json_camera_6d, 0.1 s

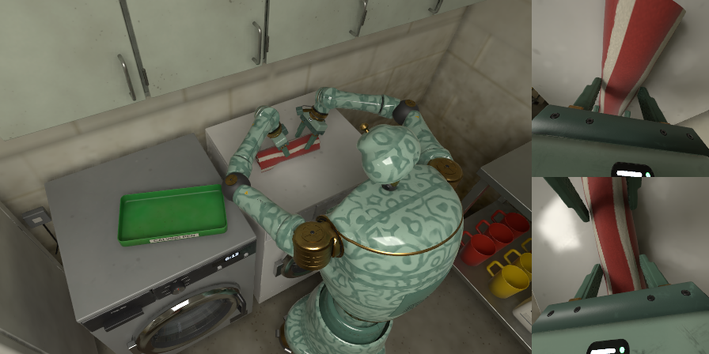R 150 -148 1453, -38 70 61, -46 -71 53, 64. L 65 -116 1422, 30 44 85, -46 -71 53, 64. Base. Camera 1105, 5 -62 -79
{"right": {"position": [0.150, -0.148, 1.453], "rotation": [-0.804, 0.078, -0.590, -0.460, -0.710, 0.533], "gripper": 0.064}, "left": {"position": [0.065, -0.116, 1.422], "rotation": [-0.837, 0.548, 0.011, -0.459, -0.711, 0.533], "gripper": 0.064}, "base": [0.000, 0.000, 0.000]}

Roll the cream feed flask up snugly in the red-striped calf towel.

{"right": {"position": [0.148, -0.149, 1.455], "rotation": [-0.804, 0.079, -0.589, -0.460, -0.712, 0.531], "gripper": 0.064}, "left": {"position": [0.064, -0.117, 1.425], "rotation": [-0.835, 0.550, 0.006, -0.464, -0.711, 0.528], "gripper": 0.064}, "base": [0.000, 0.000, 0.000]}
